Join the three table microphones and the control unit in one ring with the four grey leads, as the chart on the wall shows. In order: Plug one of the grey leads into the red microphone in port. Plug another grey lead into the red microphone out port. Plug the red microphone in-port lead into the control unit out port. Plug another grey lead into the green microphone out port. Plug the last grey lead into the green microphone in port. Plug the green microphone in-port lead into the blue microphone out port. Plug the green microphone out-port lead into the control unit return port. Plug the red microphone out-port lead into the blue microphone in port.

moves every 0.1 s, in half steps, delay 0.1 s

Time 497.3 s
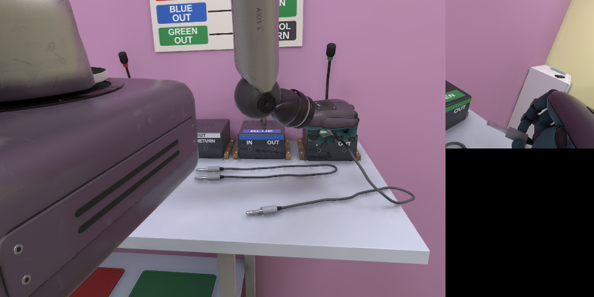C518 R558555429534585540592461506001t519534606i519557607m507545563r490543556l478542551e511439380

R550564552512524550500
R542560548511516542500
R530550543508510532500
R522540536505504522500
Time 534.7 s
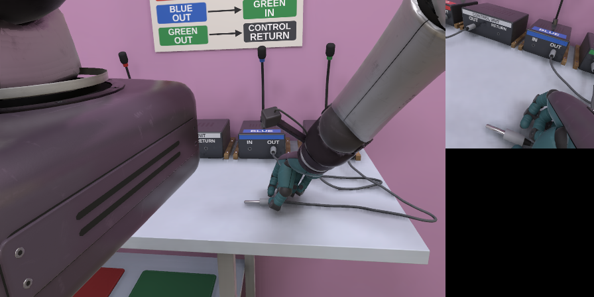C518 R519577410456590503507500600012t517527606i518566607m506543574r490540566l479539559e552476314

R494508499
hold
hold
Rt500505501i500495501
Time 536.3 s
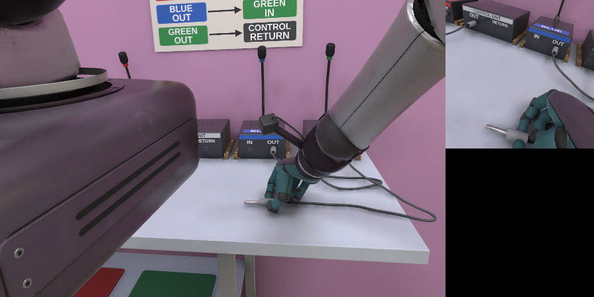C518 R518579410456590503507500600001t518534606i519557607m506543570r491540562l479539556e552477314

Rt501509495i501491495m500500497r500500497l500500498
Rt502511494i502489494m500500497l500501498
Rt502513493i503488493m500500497r499501497
R497494500502502499500t501509495i500491495m500500497l500501498
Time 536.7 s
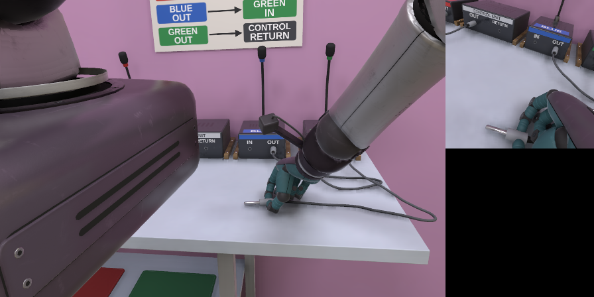C518 R518579410456590503507500600001t518534606i522557608m506543566r491540559l479540553e552477314

R496484501500508497500t501508496
R493474504497514497500t501507496i499493496m500501498r500501498l500501499
R488468507496522495500t501507497l500501499
R479468512496530495500m500501499r500501499
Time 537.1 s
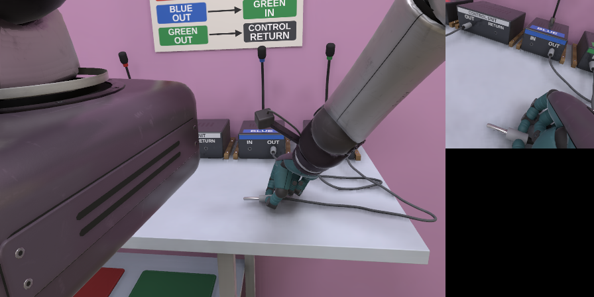C518 R518577411457590505513501599001t518534606i518557607m506544563r490541557l478541551e552473316

R470466520495542494500
R462466526495552497500t501508496i501492496r500501500
R455466534495560497500
R454468538495564497500t502510495i502490495e432414644
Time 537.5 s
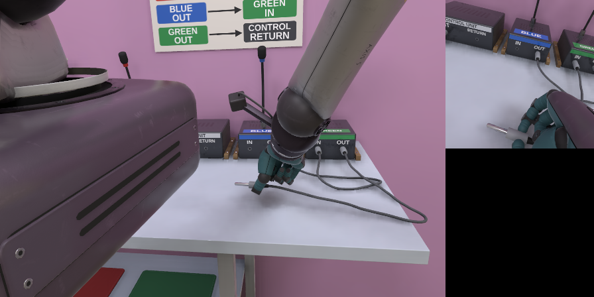C518 R513571415462591513537503593002t518534606i518557607m506545563r490542556l478541551e548456330

R450470543496566495500t502512494i503488494e422434644
R448474547497568497500t502514492i503487492
R444478551500568497500t502515491i501485491
R442482555500568497500t503517489i497485489
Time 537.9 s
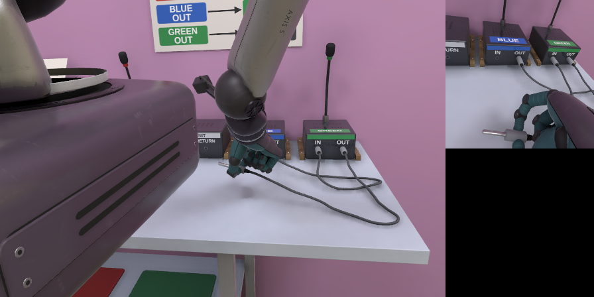C518 R505566423470592525571504571001t517534606i522556607m506545563r490543556l478541551e536444354

R438486561502568499500t504517490i502484490
R439490568503568497500e422526607
R437496575504568499500
R435506582506568498500
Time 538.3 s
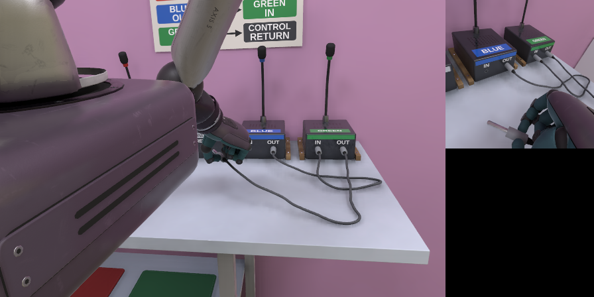C518 R496564435484592536593502537001t519535606i519557607m506545563r490543556l478541551e522443374

R437516590506566498500
R443524591506560498500
R456530585506550498500
R471534572504536499500
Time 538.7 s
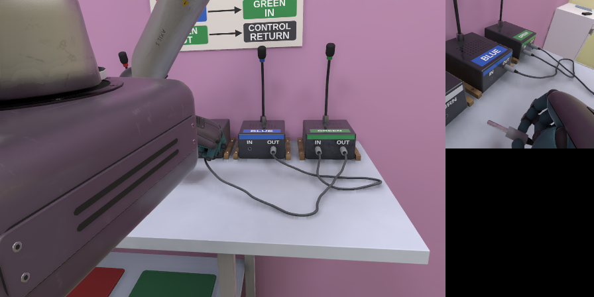C518 R486567450500591542600500499001t519535606i519557607m506545563r490543556l478541551e508454390

R486532558503522500500t502515492i503486492
R496524539503512500500t501512493i502488493
R501514520t501508496i502492496m500501499r500501499l500501500
R502504506t500507496i500493496
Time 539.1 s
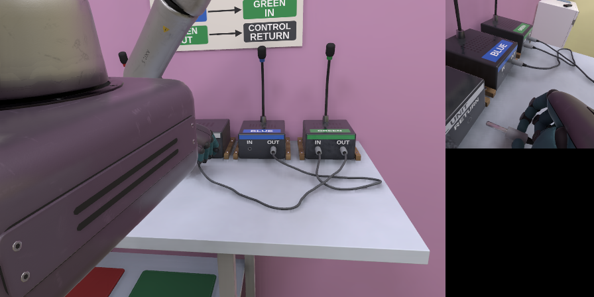C518 R484572460506590543599500485001t519534606i522557608m506545563r490543556l478542551e499465397

Rt501507496
hold
hold
hold
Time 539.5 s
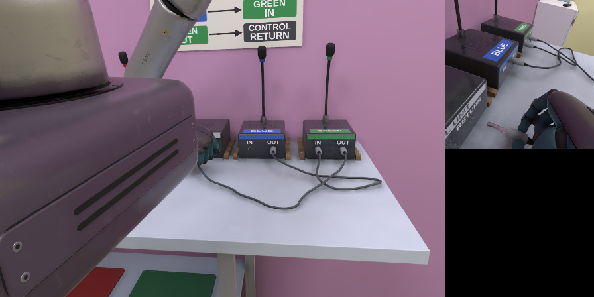C518 R484572461507590544599500485002t518534606i518557608m506546562r490543555l478542551e499466398

hold
R502498499
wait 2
R503504503
R503508510
R504510517
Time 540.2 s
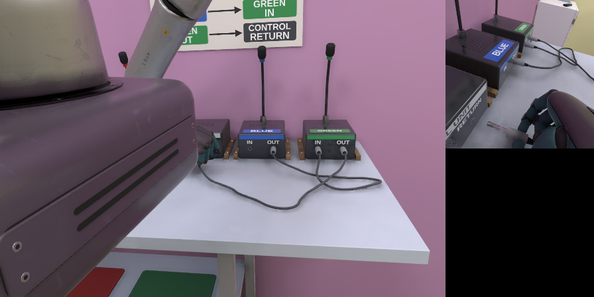C518 R484573461507590544599500485002t518534606i518557608m506546562r490543555l478542551e499466398

R501508520
R502504519
R501500517
R504498515
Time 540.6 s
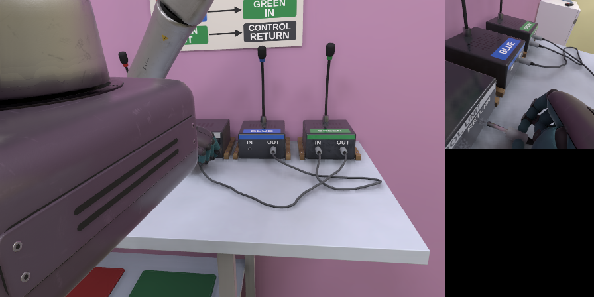C518 R484574465507590544599500485002t518534606i518557608m506546562r490543555l478542551e498468399

R503498513
R503496510496500501500
R500494510491502502500
R499492508488504502500
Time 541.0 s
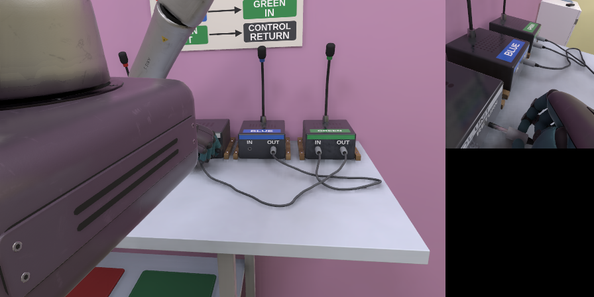C518 R485574467506590542599500485002t518534606i518557608m506546562r490543555l478542551e497469399

R501494507488504502500
R501494504
R501496502
hold
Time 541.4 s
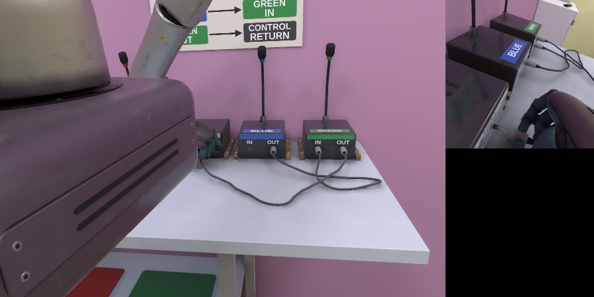C518 R485574469506593537599500483002t518534606i518557608m506546562r490543555l478542551e496470400

hold
R502498506
R504498512
R504498517
R504498520500500500500t502508496i502490494m500499501
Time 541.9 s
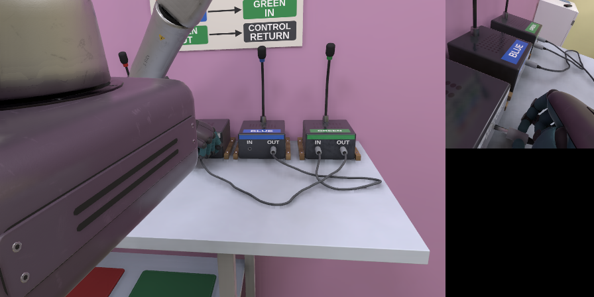C518 R485573470506593537599500483002t518534606i518557608m506546562r490543555l478542551e496470400

R505498522t502510495i503489493
R506498523t502512494i503487492
R506496526t502514493i502485491
R506496529t504515493i500483489
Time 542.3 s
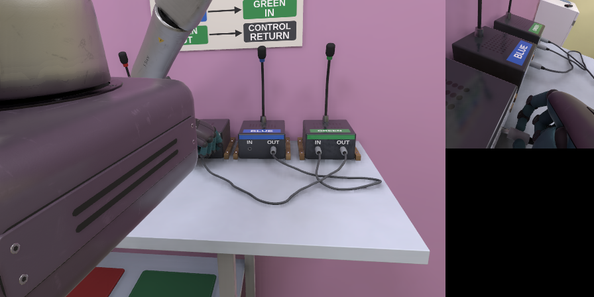C518 R485574472506593536599500483001t517535605i523558608m506545563r490543555l478542551e494472400

R506496523t505516492
R505498519
hold
hold
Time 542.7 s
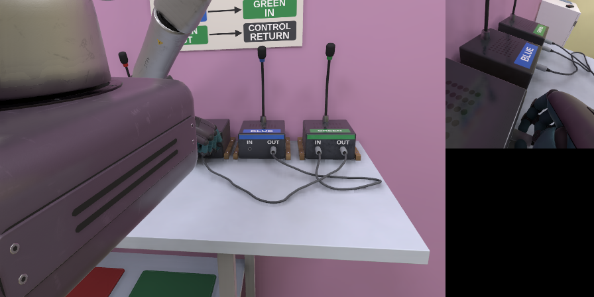C518 R486574475506593536599500483001t515535605i518557607m506545563r490543555l478542551e493473401

hold
R503496500
R502496493t505512495i503487493
R501498492t502504498i501495498
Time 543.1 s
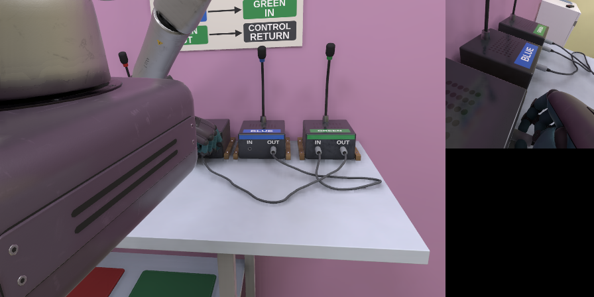C518 R486574475506593537599500483001t515535605i518557607m506545563r490543555l478542551e493473401

Rt499499500i500501500
R502498496t499497500i500503500
Rt499495499i499504499
hold
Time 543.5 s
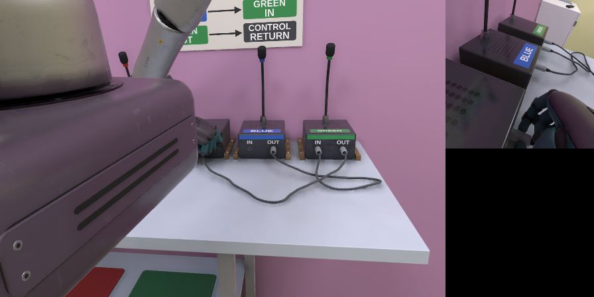C518 R486573475506593537599500483004t515533605i518560608m506545563r490543555l478542551e494472401

Rt500497500
Rt501500501i500503500m500499505r500499502l500499501
R500498497t502500501m500499506r500498506l501497503
Rt502500501m500500506r500498505l501497506
